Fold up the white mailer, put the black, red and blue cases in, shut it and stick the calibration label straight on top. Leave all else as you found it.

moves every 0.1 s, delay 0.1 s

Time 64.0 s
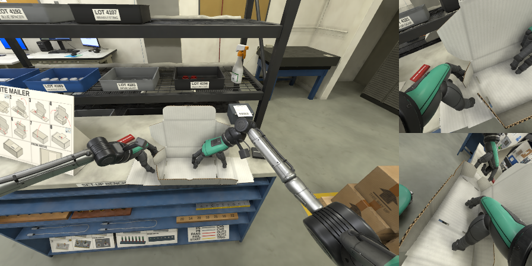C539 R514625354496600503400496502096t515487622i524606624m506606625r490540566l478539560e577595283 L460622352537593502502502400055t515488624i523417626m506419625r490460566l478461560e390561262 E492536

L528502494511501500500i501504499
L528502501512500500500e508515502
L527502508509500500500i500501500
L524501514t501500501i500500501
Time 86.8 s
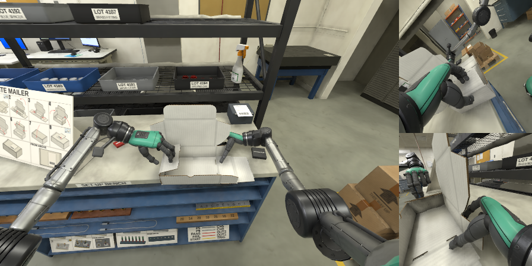C539 R519621372428561466438466571074t522487623i521546620m506607625r490540566l478539560e567590291 L471609346534594501406534498041t515481625i524425625m506425625r490460566l479461559e416587269 E492536

hold
Ri500498499 L505505502500500505500
Ri500497498 L509510504500499510500
R499507498i500496498 L509513504500499514500
L506514502499500515500
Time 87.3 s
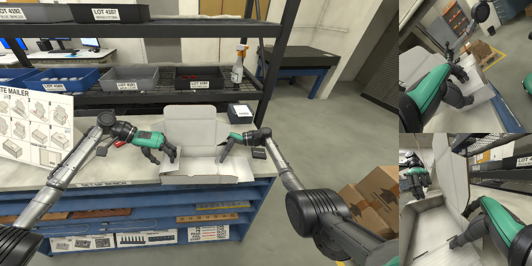C539 R519621372428561466438466571074t522487623i521546620m506607625r490540566l478539560e567590291 L472610346531595501405531498041t515481625i524425625m506425625r490460566l479461559e417586270 E492536

Ri499495498 L503513501499500515500m500499501
L501512501499500513500
L499508501500500508500
Lm500501500
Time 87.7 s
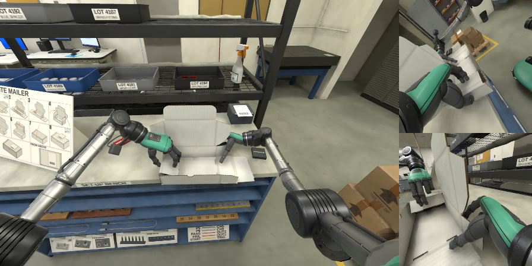C539 R519621372428561466438466571073t522487623i520544619m506607625r490540566l478539560e567590291 L473616347509600500400509497042t515482625i524425625m506424626r490460566l479461559e418584273 E492536

hold
hold
L499501500500502501500t500495500i500505500m500502499
L498502500500503503500
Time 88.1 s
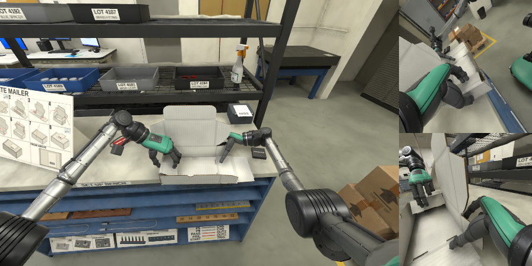C539 R519621372428561466438466571073t522487623i520544619m506607625r490540566l478539560e567590291 L473617347507600500400507498042t515481625i524425625m506423626r490460566l479461559e418584273 E492536

L497502500500504503500t500495500i499500500
L497503501500504503500t500499500i499502500
L497503500500504503500t500494498i499505499m500504499r500500499l500500499
L498503500500504503500t500493498i500506499r500500498
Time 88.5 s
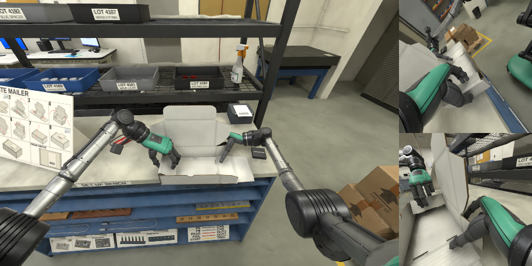C539 R519621372428561466438466571073t522487623i520544619m506607625r490540566l478539560e567590291 L472618347503600500400503503037t515477625i523426626m506425625r490460566l479461559e418583274 E492536

L497502501500505503500m500504499l500500498
L497502501500505503500r500500498
L497502500500504503500t500497500i500505499
L497503500500504503500i499506499
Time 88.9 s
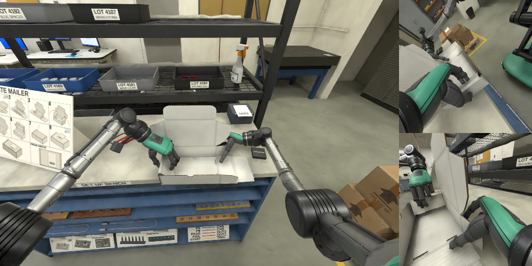C539 R519621372428561466438466571073t522487623i520544619m506607625r490540566l478539560e567590290 L471618347499600500400499509030t516472623i524427625m506428624r490460564l478461558e419582276 E492536

L496503500500504504500m500502500
L496502501500504503500t500498500
L497501501500503502500m500502500
Ri501502501 Lt500498500
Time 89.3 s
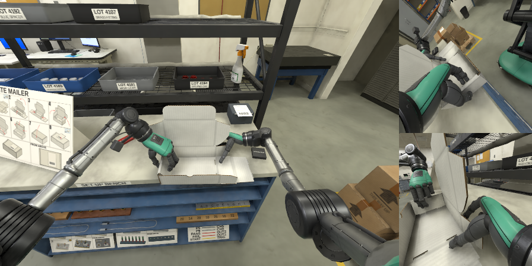C539 R519621371428560466438466571072t523488623i520544619m506607625r490540566l478539560e567590290 L470619347495600501401495514026t516470623i523429625m506430624r490460563l478461557e420581277 E492536

Ri502503501 Li500506500
Ri502504501 Lt500498500m500502500
Li500506499
R500500501500500500500i500501500 Lt500497499i500506499m500502500
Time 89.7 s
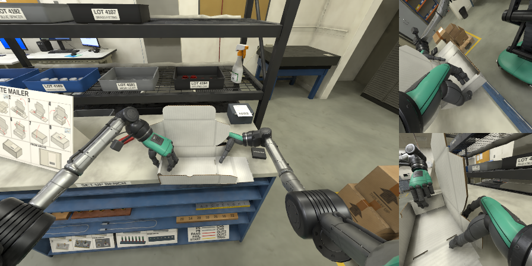C539 R519621371428560466438466571074t523488623i522547620m506607625r490540566l478539560e567590290 L469619347494600501401494515023t516469624i523430626m506431624r490460563l478461557e420580277 E492536

Ri498498499 Li500507499m500502500
Lt500497499
Ri499496499 Lt500496499m500502500l501500499
Ri500496499 Lt500494499i499507498m500503499r500499499
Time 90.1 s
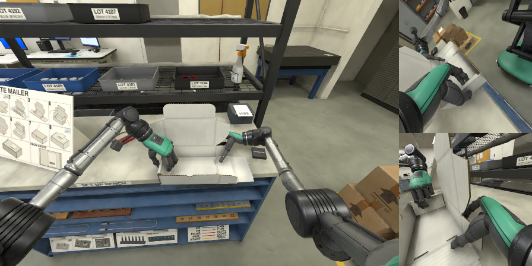C539 R519620371428560465438467571073t519488623i520547620m506607625r490540566l478539560e567590290 L469619347494600501401494515021t516468623i524431626m506433625r490460563l478461557e420580277 E492536

R500504499i500495499 L500500500t500493498i499508498
R500507497503500501500 L501499499t500492498i499508498m500503499
R501509495504500501500i500496498 L501499498501500500500t501491497i499508498r500500499l500499499
R501510495i500497497 Lt501490497m500503499
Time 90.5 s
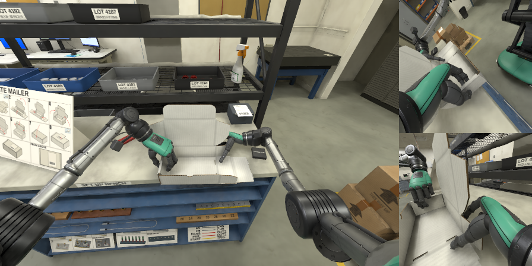C539 R519620371428560467439465571072t520488623i520544620m506607625r490540566l478539560e567590290 L469619346494600501401494515017t516467623i523433625m506436624r490459562l479461556e420580277 E492536

Ri500500498 Lt501489496i499508498r500500499
Ri500501499 Lt501488496m500503499
Lt501487496i499508498m500503499r500500499l500500499
Ri500501501 Lt501486496m500503499
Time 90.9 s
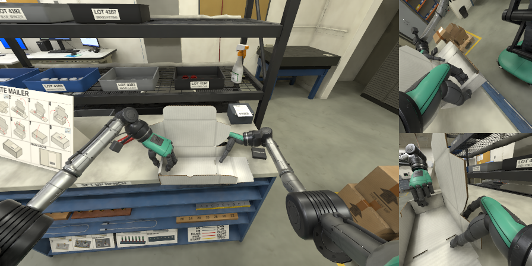C539 R519620371428561467438465570071t521490624i521545619m506607625r490540566l478539560e568590290 L469619346494600502401494515014t516465623i523435625m506438623r490459561l479460556e420581276 E492536

Ri499501502 Lt501485495i499509498m499504499r500499499
Ri499499501 Lt501484495
Ri499499501 Lt501482494i499510497m500505498r499499499l500500499
Ri500498500 Lt502481493i499511497m500506498
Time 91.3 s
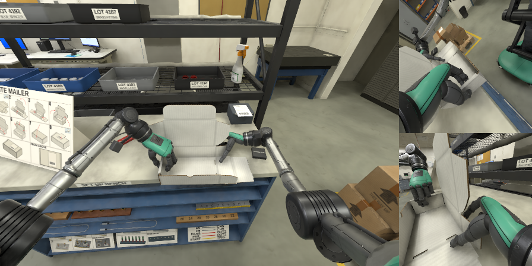C539 R519620371428561467438465570071t521490624i520546621m506607625r490540566l478539560e568590290 L469619346494600502401494515013t516465623i523436625m506438623r490458560l479460555e420581276 E492536

Ri501498499 Lt502479492i499512496r500500499
Ri501499498 Lt502478491i499513496m500507497
Ri502502499 Lt502477491m500507497r500500499
Ri502503500 Lt502477490i498513496m500507497
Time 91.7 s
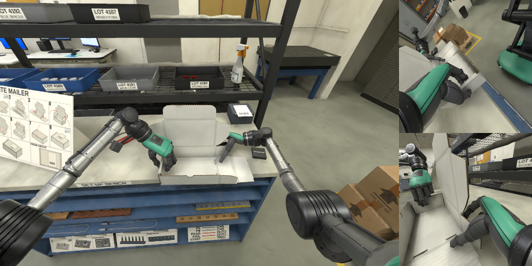C539 R519620371428561467438465570071t521490624i521546620m506607625r490540566l478539560e568590290 L469619346494600502401494515010t516464623i524438625m506440623r490458559l478460554e420581276 E492536

Ri501501499 Lt502476490i498513496m499507498l500499499
Lt502475489i498512496m499506498r500500499
Ri498496499 Lt502475489i498512496m499506498
Ri498493499 Lt502473488m500507497
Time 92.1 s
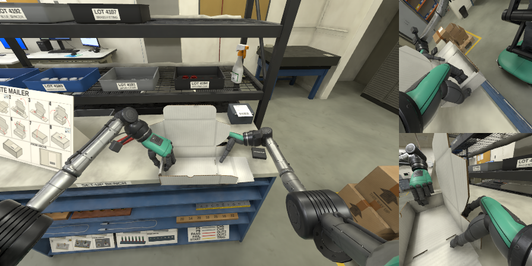C539 R519620371428561467438465570072t521490624i522547619m506607625r490540566l478539560e568590290 L469619346494600502401494515004t516462623i523441624m506444622r490458559l478459553e420581276 E492536

Ri498493499 Lt502472487i498513496r500499499l501500499
Ri499493498 Lt502472486i498514495m500508496
Lt502471485
Ri500497497 Lt503470485i498515494m499509496r500500499
R499509496i500503500 Lt503469483
